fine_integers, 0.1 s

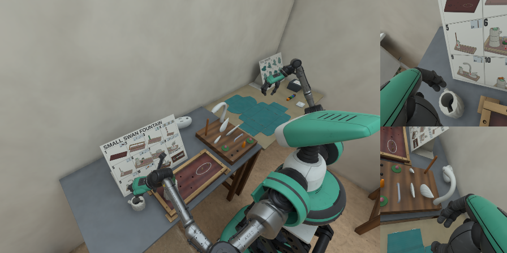R 459 -398 274, -1 0 -100, 65 76 -1, 31, tips 15 23 125, 23 69 125, 6 70 125, -10 40 66, -21 39 60. L 519 521 90, 6 -9 -99, -74 -68 2, 78, tips 15 0 124, 23 -93 126, 6 -93 125, -10 -40 66, -21 -39 59. Base. Camera 83 686 889, 52 -53 -67, -68 -73 4
45904,-39827,27407,-10797,-29448,80,3146,1520,2331,12480,2341,6948,12546,637,7006,12519,-996,3995,6612,-2150,3886,5975,51926,52061,8976,28196,-12351,1476,7761,1493,-28,12433,2330,-9279,12575,648,-9298,12541,-964,-3991,6579,-2145,-3921,5940,0,0,0

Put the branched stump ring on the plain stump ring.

45924,-39836,27394,-10795,-29445,77,3134,1533,2339,12482,2343,6942,12547,640,7001,12522,-1001,3995,6626,-2121,3889,5978,52203,52969,8444,29176,-10133,1123,7816,1503,27,12434,2375,-9320,12573,646,-9316,12542,-967,-3983,6572,-2107,-3921,5898,-6,-22,1
